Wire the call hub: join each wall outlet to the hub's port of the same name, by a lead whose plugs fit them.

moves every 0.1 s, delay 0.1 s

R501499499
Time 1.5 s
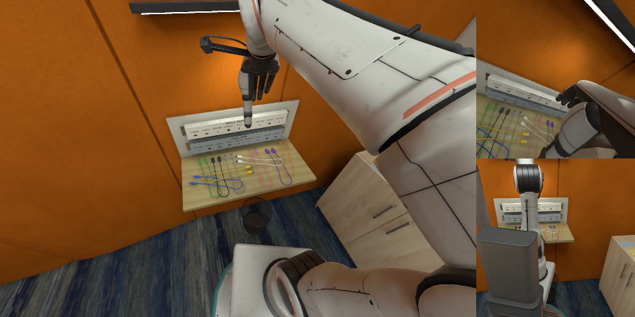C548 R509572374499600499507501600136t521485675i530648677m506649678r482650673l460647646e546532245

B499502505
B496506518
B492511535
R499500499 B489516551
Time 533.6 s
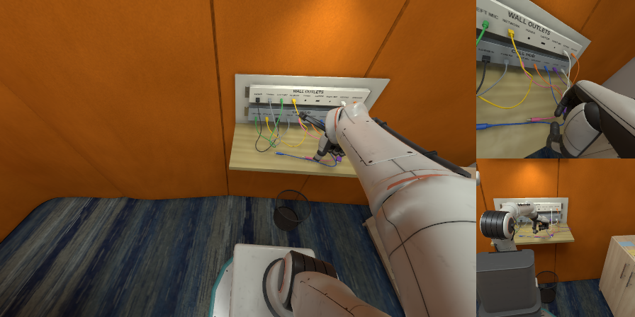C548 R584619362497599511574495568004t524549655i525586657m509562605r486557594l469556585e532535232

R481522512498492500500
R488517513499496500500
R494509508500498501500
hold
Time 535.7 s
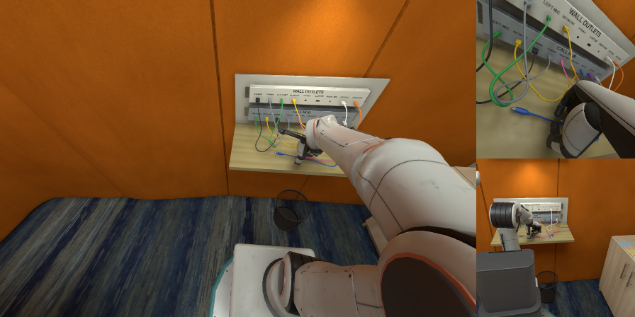C548 R570635373496600503551499586004t524549655i525586657m509562605r486557594l469556585e538532246

R500505500
Rt501500500
Rt501504501i500496501
hold
Ri500496501
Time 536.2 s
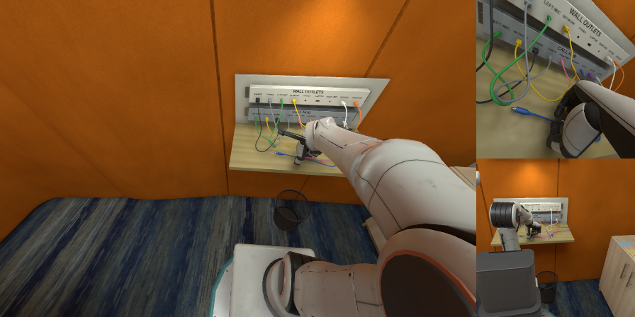C548 R570636374496600505551498586002t524550654i525584656m509562605r486557594l469556585e538532247

Rt500503500i501496500
Rt500503500i501496500
Rt500503500i500496500
Rt500503501i500496501
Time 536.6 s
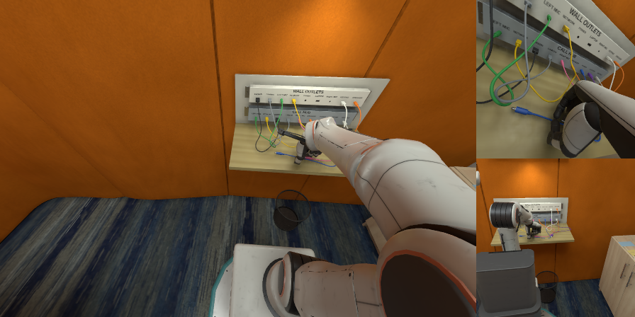C548 R570636374496600505551498586000t525554654i527578656m509562605r486557594l469556585e538532247

Rt500503501
Rt500503501i500496501
Rt500504500i500496500
hold
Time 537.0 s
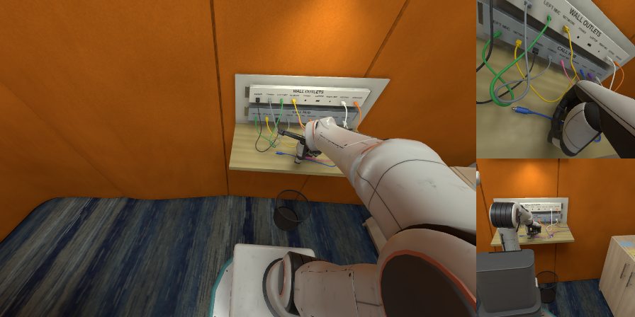C548 R570636374496600505551498586000t525557655i527575656m509562605r486557594l469556585e538532247

R500505498t500502499i500498499
Rt501505497i501495497m500500497r500500497l501500497
Rt501509495i502491495m500500495r500500496l501501496
Rr500500496
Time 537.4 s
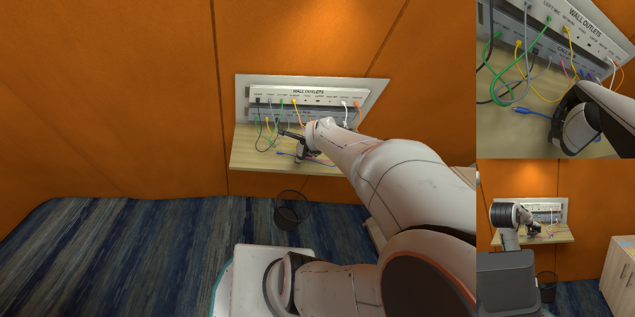C548 R570636374496600505551498586000t525557655i526575656m509562604r486557593l470556584e538532247

Rm500500495r500500496l501501496
Rm500500496r500500496
Rm500500496r500501496l501501497
Rm500500496r500501496l500501497
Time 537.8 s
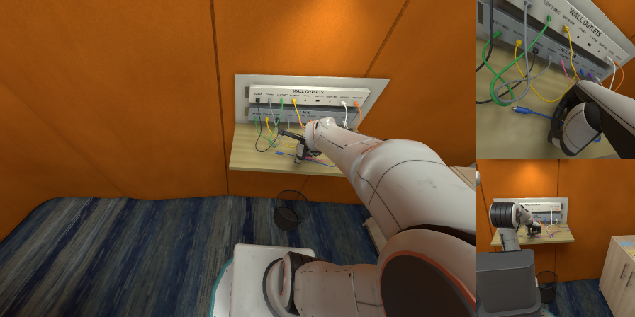C548 R570636374496600505551498586000t525557654i527575656m509562598r486557587l470557579e538532247

Rm500500496r500501496l500501497
Rm500500496r500501496l500501497
R500502498m500501496l500501497
R500497496r499502498
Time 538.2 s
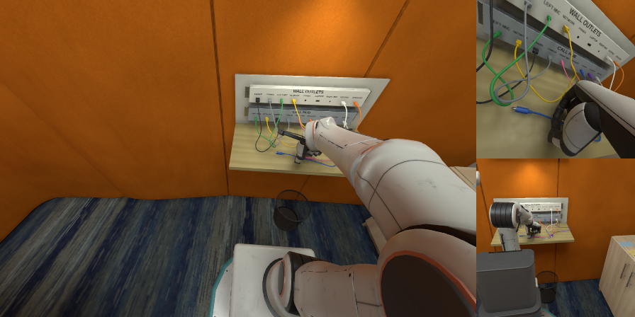C548 R570636374496600505551498586000t525557654i527575656m509562592r486559582l470559575e538532247

R500495492500498500500m500502498r499502498
R500494487500494500500m500501499l500500499
R501497482500491500500r500501499
R501499479500489500500
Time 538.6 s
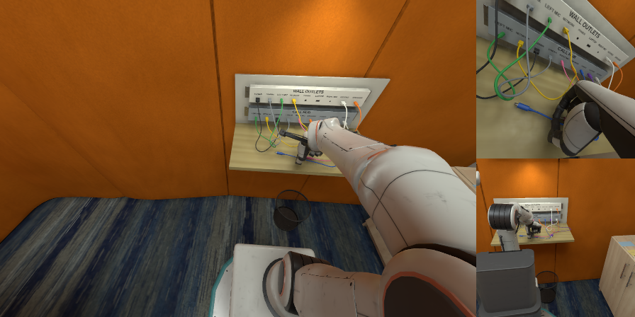C548 R570634371496600504548498588000t525557655i527575657m509564589r486560580l469559572e537532243

R501500479500489500500
R501500481499489500500
R500502484499491501500
R500504489
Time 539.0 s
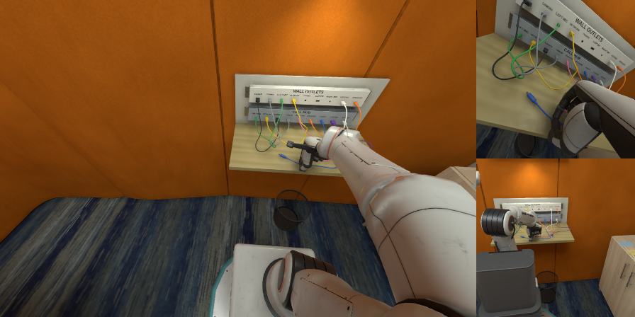C548 R571634362496600504533498594000t525557655i527575657m509564589r486561579l469559572e532534236

R500505493
hold
hold
hold
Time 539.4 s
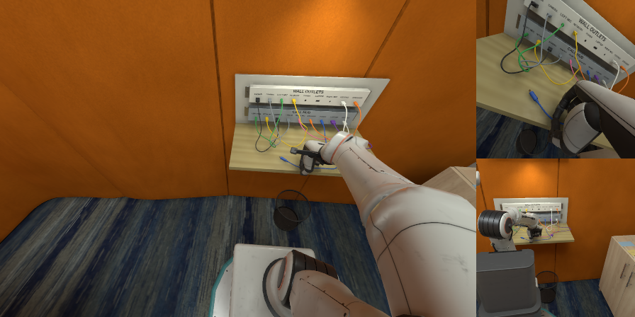C548 R570635359495600504529498596000t525557655i527575657m509564589r486561579l469559572e531535234

hold
hold
hold
hold
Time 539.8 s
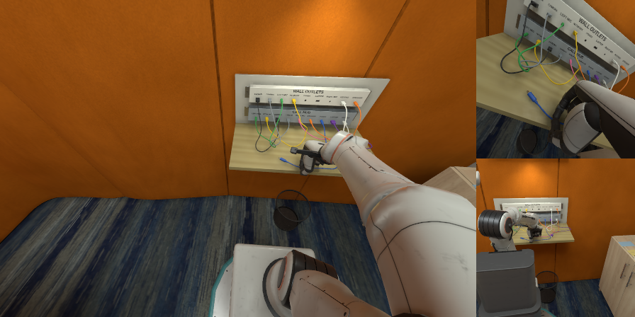C548 R570635359495600503529499596000t525557655i527575657m509564589r486561579l469559572e531535234

Rt501506496i501494496m500499502r500500502l501499502
Rt500499499i500502499m500499508r500499505l502497504
Rt500493500i499508500m500500510r500497512l501497510
Rt499491501i498510501m500499507l500498506
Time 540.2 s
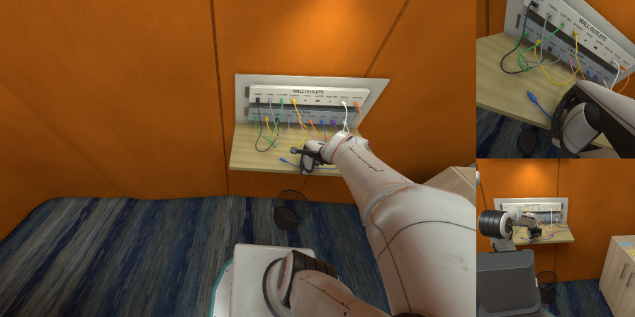C548 R570635359495600503529499596000t525557654i527575656m509563592r486560582l469558574e531535234

Rm500500504
Rt500497500m500500503r500500503l501500502
Rm500500503
Rm499500503l501500503
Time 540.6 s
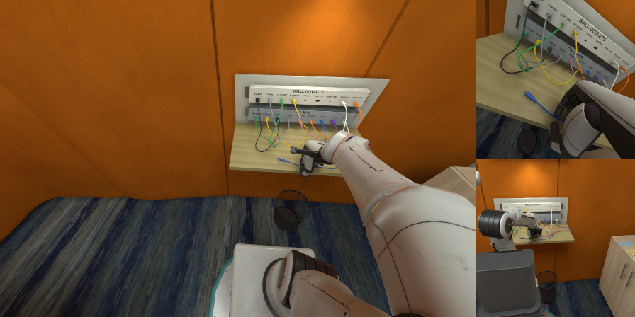C548 R570635359495600503529499596004t524548655i525585657m509563601r486558593l470556582e531535234

Rm499500503r500499501
Rl500500502
R501496500m500500502
R501490500
R506487504m500500501
